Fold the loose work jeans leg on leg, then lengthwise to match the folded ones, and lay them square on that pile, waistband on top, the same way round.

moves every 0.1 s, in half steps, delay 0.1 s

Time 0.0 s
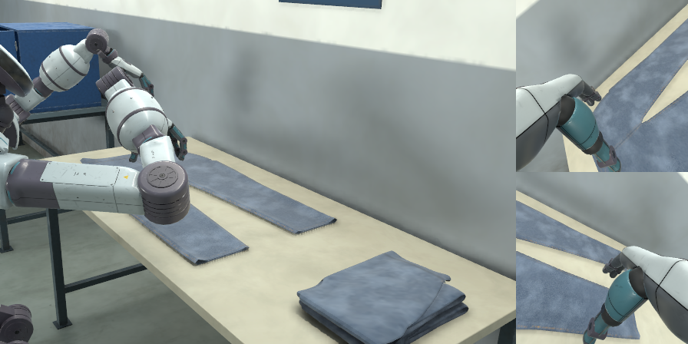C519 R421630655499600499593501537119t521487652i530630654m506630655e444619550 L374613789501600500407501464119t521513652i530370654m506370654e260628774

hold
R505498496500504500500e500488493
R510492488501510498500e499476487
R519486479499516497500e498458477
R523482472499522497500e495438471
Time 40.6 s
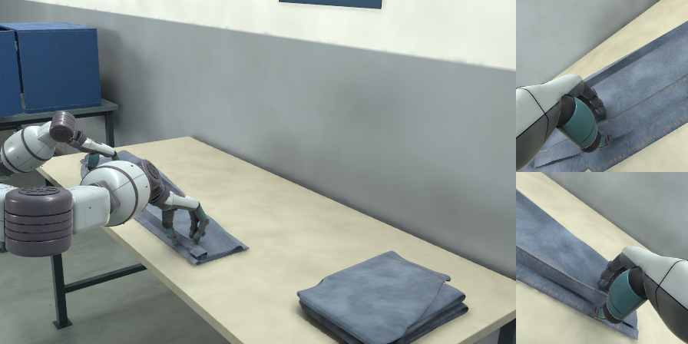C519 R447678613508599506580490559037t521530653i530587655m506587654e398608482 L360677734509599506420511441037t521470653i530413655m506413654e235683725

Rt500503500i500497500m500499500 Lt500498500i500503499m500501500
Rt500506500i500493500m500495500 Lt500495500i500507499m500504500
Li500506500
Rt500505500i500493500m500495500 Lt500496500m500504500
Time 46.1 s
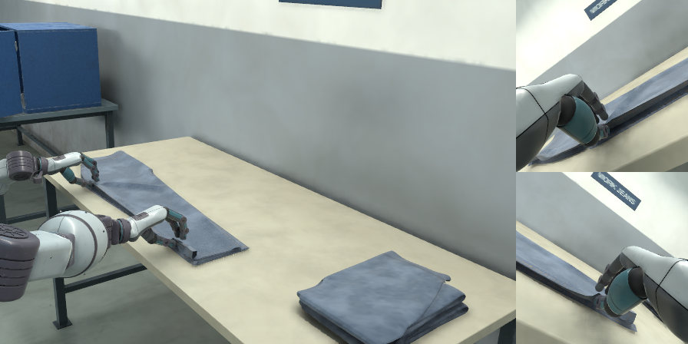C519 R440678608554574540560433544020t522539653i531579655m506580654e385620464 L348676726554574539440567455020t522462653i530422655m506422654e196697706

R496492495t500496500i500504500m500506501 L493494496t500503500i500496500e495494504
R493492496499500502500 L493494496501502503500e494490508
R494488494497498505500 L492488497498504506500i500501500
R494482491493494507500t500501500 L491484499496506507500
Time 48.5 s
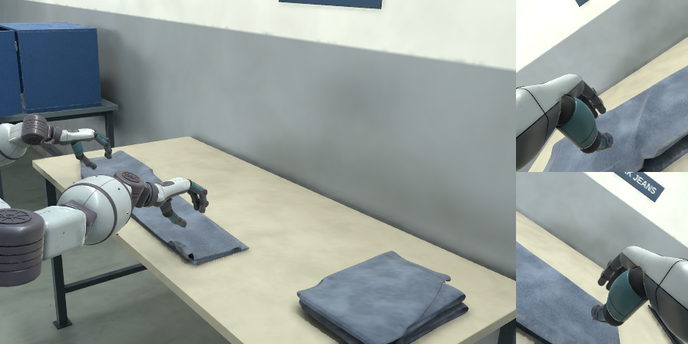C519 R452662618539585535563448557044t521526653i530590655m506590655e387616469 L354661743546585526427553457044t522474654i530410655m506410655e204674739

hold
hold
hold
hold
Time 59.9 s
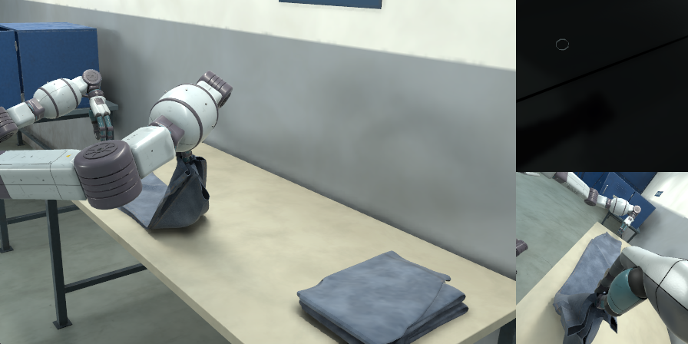C519 R442625640497600504441495581000t521544653i529563655m506562654e421597519 L335659814507599490441512580050t522477654i530407655m506407655e251638764

R458476556488500490500e510460554
R458480556488500490500e509462559
R456486555487500491500e508466560
R458490556488500490500e507468562
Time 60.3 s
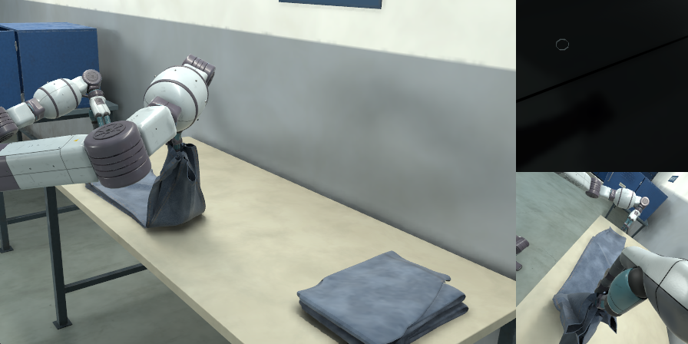C519 R434620652504600495441507580000t521544653i529563655m506562654e424589531 L335659814507599490441512580050t522477654i530407655m506407655e251638764

R458496556488500490500e504466563
R458504556488500490500e503468564
R457510558488500490500e502472566
R457516558488500490500e500472569
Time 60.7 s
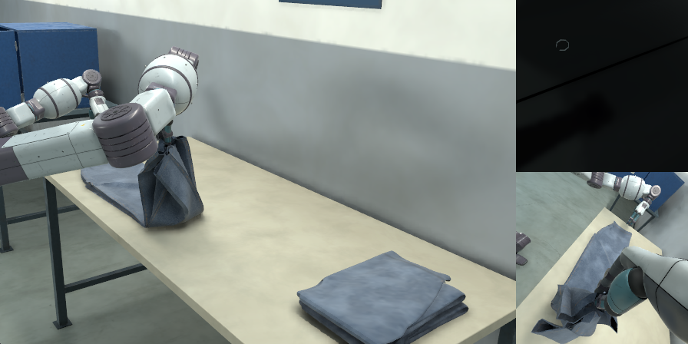C519 R426619663511598485442519579000t521544653i529563655m506562653e425583544 L335659814507599490441512580050t522477654i530407655m506407655e251638764

R458522556488500490500
R458524556489500491500
R459524555489500491500
R460526553487500491500e492480574
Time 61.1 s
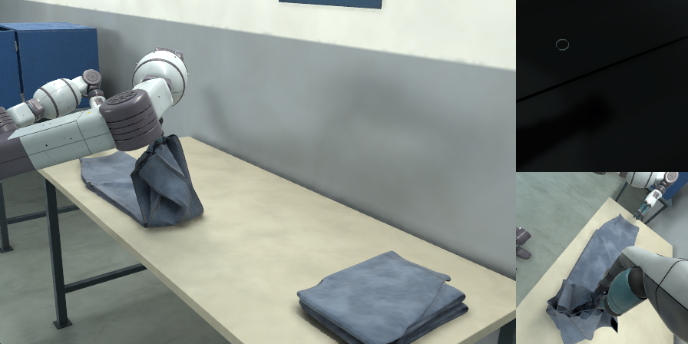C519 R417623674518595476443530577000t521544653i529563655m506562653e425578558 L335659814507599490441512580050t522477654i530407655m506407655e251638764

R463528552487500491500e489480574
R464530551489500491500e489486567
R468534546491500492500e489490564
R469538544491500492500e487490563
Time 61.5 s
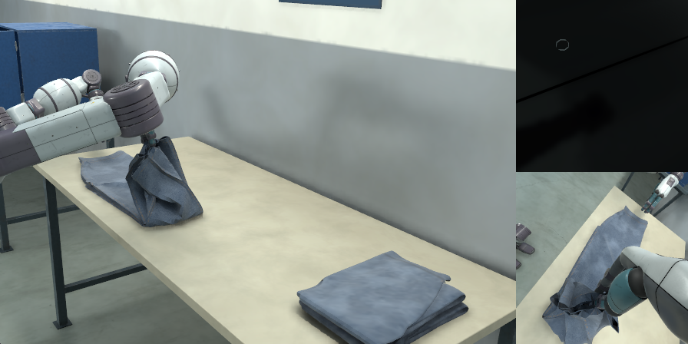C519 R410629685524592467446540574000t521544653i529563655m506562653e423575574 L335659814507599490441512580050t522477654i530407655m506407655e251638764

R470542542491500492500
R468546541491500492500
R470548538491500492500
R474548536493500493500
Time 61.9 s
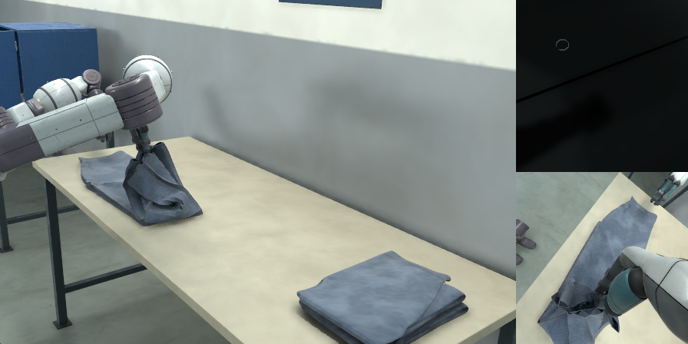C519 R404638693529587461448549571000t521544653i529563655m506562653e420574587 L335659814507599490441512580050t522477654i530407655m506407655e251638764

R477546531492500494500e486506553
R481542526493498496500e485502548
R483536522494498494500e488506540
R487534520496500495500e491512535
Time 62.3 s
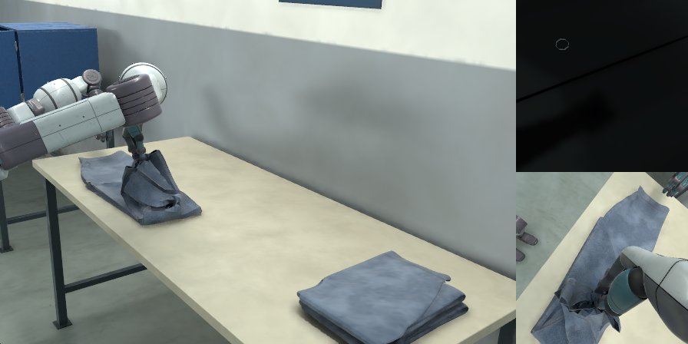C519 R399647700532584455450555567000t521544653i529563655m506562653e418575599 L336659814507599490441512580050t522477654i530407655m506407655e251638764

R490528515498500496500e493510529
R491524511497500498500e494506520
hold
R498504503
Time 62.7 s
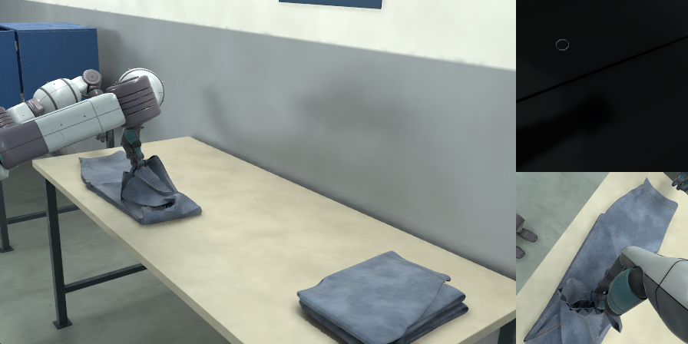C519 R397653703535581453452558565000t521544653i529563655m506562653e416578605 L335659814507599490441512580050t522477654i530407655m506407655e251638764

R500500500
hold
hold
hold
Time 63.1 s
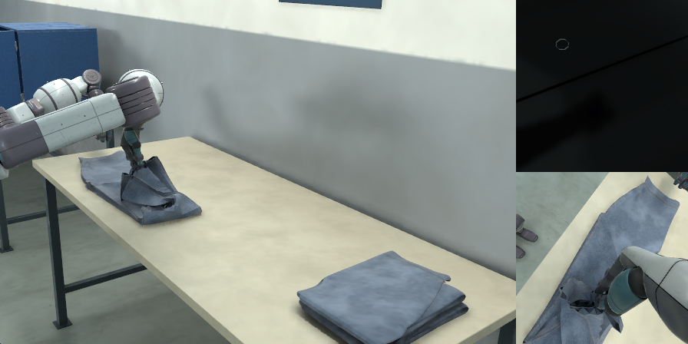C519 R396654703535581453452559565000t521544653i529563655m506562653e416578605 L335659814507599490441512580050t522477654i530407655m506407655e251638764

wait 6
R494502508498500499500
R489506517497500498500
R481512526497500498500
R480514530497500498500
